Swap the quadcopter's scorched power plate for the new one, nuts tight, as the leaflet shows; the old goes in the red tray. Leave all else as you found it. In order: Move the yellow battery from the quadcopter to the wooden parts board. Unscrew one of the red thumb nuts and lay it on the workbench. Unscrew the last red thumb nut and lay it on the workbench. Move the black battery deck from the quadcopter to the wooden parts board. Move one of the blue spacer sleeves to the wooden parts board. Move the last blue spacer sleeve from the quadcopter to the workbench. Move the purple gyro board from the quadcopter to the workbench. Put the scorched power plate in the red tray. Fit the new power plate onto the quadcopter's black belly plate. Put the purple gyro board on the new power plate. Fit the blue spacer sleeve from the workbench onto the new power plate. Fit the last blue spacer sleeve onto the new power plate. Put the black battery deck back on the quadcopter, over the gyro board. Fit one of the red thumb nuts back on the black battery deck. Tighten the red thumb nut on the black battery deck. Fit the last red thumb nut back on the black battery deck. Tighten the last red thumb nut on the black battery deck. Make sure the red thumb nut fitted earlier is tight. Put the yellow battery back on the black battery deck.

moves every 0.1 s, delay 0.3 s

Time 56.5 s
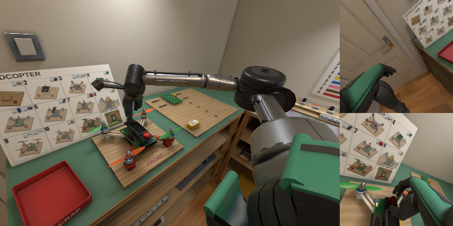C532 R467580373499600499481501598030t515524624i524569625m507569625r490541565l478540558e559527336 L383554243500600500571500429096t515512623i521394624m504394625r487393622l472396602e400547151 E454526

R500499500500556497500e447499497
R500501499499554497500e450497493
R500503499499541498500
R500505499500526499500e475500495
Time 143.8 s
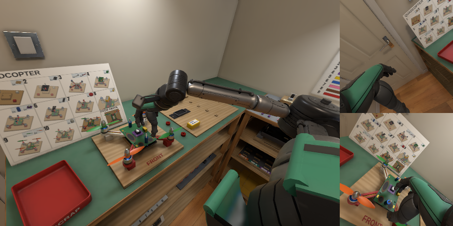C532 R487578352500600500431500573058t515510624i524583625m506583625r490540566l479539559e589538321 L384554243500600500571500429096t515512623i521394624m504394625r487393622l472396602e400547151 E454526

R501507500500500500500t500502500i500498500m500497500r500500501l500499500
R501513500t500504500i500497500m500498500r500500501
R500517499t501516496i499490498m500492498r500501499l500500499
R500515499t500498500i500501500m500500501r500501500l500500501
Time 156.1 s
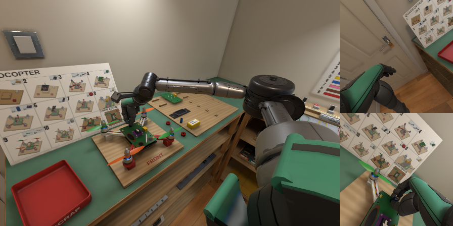C532 R467587373501600500431501572004t516537623i523556625m506555625r490540562l479539556e566531334 L384553243500600500571500429096t515512623i521394624m504394625r487393622l472396602e400547151 E454526

R500480500
R500488500
Rt499513495r499501498l500501498
hold
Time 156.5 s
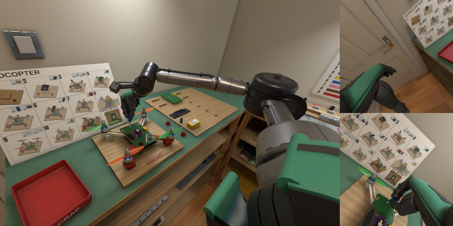C532 R467578373500600500431501573004t516537624i523556625m506555625r490540559l479539554e567529334 L384553243500600500571500429096t515512623i521394624m504394625r487393622l472396602e400547151 E454526

hold
R507499502r500502499l500501499
R516498505
R529498510501500501500
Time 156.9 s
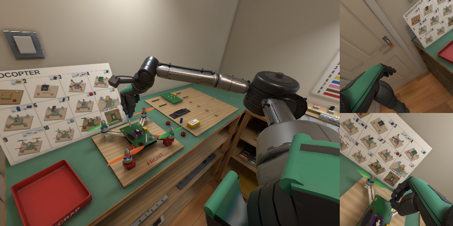C532 R467575373500600500431501572004t516537624i523556625m506555625r490541557l478541552e567529334 L384553243500600500571500429096t515512623i521394624m504394625r487393622l472396602e400547151 E454526

R538499513
R546500516501500501500t499512496
R549501517
R551502517501501500500
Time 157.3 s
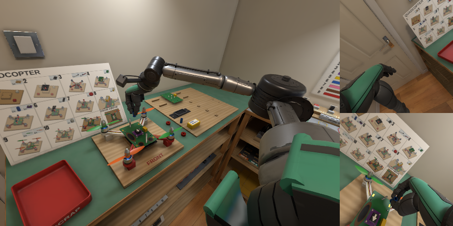C532 R474575376500600500431500572004t516537624i523556625m506555625r490543556l478542551e572530332 L384553243500600500570500429096t515512623i521394624m504394625r487393622l472396602e400547151 E454526

R551504517501501500500
R549509517501500501500
R547516516
R540528514501500500500e516512481
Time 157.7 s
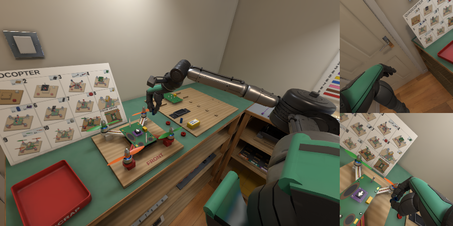C532 R494575383499600502431498573004t515537624i523556625m506555625r490543556l478542551e585536324 L384553243500600500570500429096t515512623i521394624m504394625r487393622l472396602e400547151 E454526

R532537511e512511486
R520541507t498513495
R511539503
R504529501
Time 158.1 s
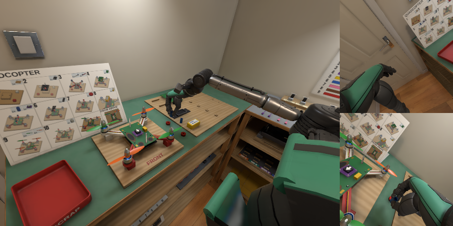C532 R513583389498600503431496573004t515537624i523556625m506555625r490543556l478542551e595541315 L384553243500600500571500429096t515512623i521394624m504394625r487393622l472396602e400547151 E454526

R501519500
R500511500
R500506500
R500502500
